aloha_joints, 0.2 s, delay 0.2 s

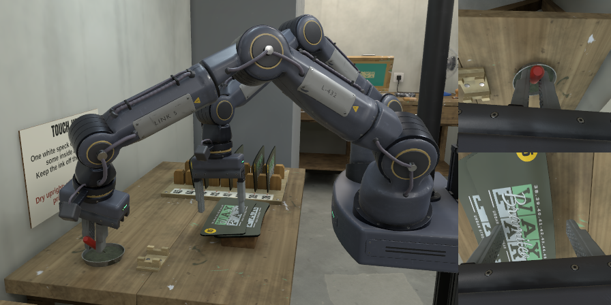R joints -45 64 -3 71 -8 60 141, 433 169 56, -7 4 -100, 100 -4 -7, 84. L joints 7 54 -38 56 35 65 46, 621 400 59, 22 -26 -94, 97 0 22, 12. Torso joints 470. Base. Camera 226 1068 415, 20 -95 -24, -98 -20 -1
[0.121, 0.942, -0.661, 0.985, 0.614, 1.142, 0.800, 0.10, -0.781, 1.111, -0.060, 1.236, -0.141, 1.054, 2.454, 0.76, 0.470, 0.000, 0.000, 0.000]

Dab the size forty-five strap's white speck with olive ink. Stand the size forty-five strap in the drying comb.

[0.113, 0.925, -0.666, 0.978, 0.605, 1.163, 0.812, 0.00, -0.603, 1.156, 0.049, 1.133, 0.024, 1.176, 2.364, 0.76, 0.470, 0.000, 0.000, 0.000]
